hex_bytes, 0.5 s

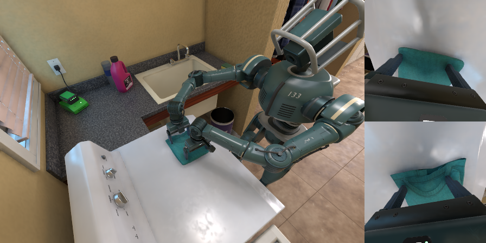R -66 728 586, 4 100 -8, 88 0 48, 98. L 18 727 487, -5 100 7, -88 -1 -48, 110. Base. Camera 1686, -5 71 70, 100 8 0

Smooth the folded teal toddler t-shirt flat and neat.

7E77F96B88008008001B17E78056CB800800800000800800800
